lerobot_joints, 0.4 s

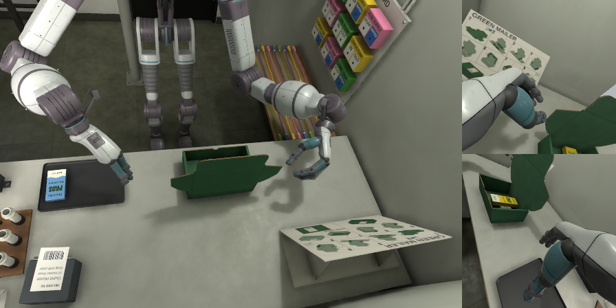R joints 43 42 -19 115 56 -80 -5, 653 -231 121, 0 1 -100, 77 63 0, 119, tips 21 -12 152, 30 128 154, 6 129 154. L joints 41 12 27 97 57 -81 23, 762 358 189, 25 -85 -46, -96 -28 -1, 24, tips 21 -36 153, 30 -80 154, 6 -80 154. Torso joints 510. Base. Camera 1132 -73 1005, -46 23 -86, 19 97 16
{"right_j1.pos": 42.9, "right_j2.pos": 41.9, "right_j3.pos": -18.8, "right_j4.pos": 114.5, "right_j5.pos": 56.4, "right_j6.pos": -80.0, "right_j7.pos": -4.9, "right_grip.pos": 100, "right_thumb_x.pos": 21.3, "right_thumb_y.pos": -12.4, "right_thumb_z.pos": 152.2, "right_index_x.pos": 30.0, "right_index_y.pos": 128.5, "right_index_z.pos": 153.7, "right_middle_x.pos": 5.5, "right_middle_y.pos": 129.0, "right_middle_z.pos": 154.4, "left_j1.pos": 41.3, "left_j2.pos": 12.4, "left_j3.pos": 27.2, "left_j4.pos": 97.4, "left_j5.pos": 57.1, "left_j6.pos": -80.9, "left_j7.pos": 22.8, "left_grip.pos": 20, "left_thumb_x.pos": 21.4, "left_thumb_y.pos": -35.9, "left_thumb_z.pos": 152.8, "left_index_x.pos": 30.1, "left_index_y.pos": -80.0, "left_index_z.pos": 154.4, "left_middle_x.pos": 5.7, "left_middle_y.pos": -80.4, "left_middle_z.pos": 154.3, "t1.pos": 509.8, "forward.pos": 0.0, "left.pos": 0.0, "turn_left.pos": 0.0}

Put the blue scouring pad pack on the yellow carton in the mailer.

{"right_j1.pos": 36.8, "right_j2.pos": 45.1, "right_j3.pos": -12.0, "right_j4.pos": 116.6, "right_j5.pos": 48.9, "right_j6.pos": -79.6, "right_j7.pos": 7.4, "right_grip.pos": 100, "right_thumb_x.pos": 21.4, "right_thumb_y.pos": -12.4, "right_thumb_z.pos": 151.6, "right_index_x.pos": 30.0, "right_index_y.pos": 128.5, "right_index_z.pos": 153.7, "right_middle_x.pos": 5.5, "right_middle_y.pos": 129.2, "right_middle_z.pos": 154.4, "left_j1.pos": 41.4, "left_j2.pos": 12.4, "left_j3.pos": 27.2, "left_j4.pos": 97.5, "left_j5.pos": 57.1, "left_j6.pos": -81.0, "left_j7.pos": 23.0, "left_grip.pos": 20, "left_thumb_x.pos": 21.5, "left_thumb_y.pos": -36.6, "left_thumb_z.pos": 153.0, "left_index_x.pos": 29.7, "left_index_y.pos": -80.0, "left_index_z.pos": 154.3, "left_middle_x.pos": 5.8, "left_middle_y.pos": -80.0, "left_middle_z.pos": 154.3, "t1.pos": 508.9, "forward.pos": 0.0, "left.pos": 0.0, "turn_left.pos": 0.0}
